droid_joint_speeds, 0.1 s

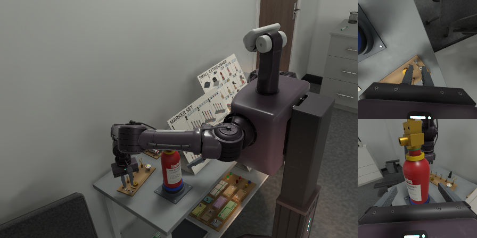R joints 66 42 -117 128 23 -28 -126, 368 96 174, 47 81 -35, 87 -49 1, 110. L joints 97 38 -126 76 -60 12 -80, 552 287 65, 0 0 -100, 50 87 0, 22. Torso joints 725. Base. Camera -350 924 1084, 56 -63 -54, -77 -63 -7

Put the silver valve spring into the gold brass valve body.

[0.00, 0.00, 0.00, 0.00, 0.00, 0.00, 0.00, 0.00, 0.00, 0.03, 0.01, 0.06, 0.00, -0.03, 0.02, 0.80, 0.000, 0.000, 0.000, 0.00]
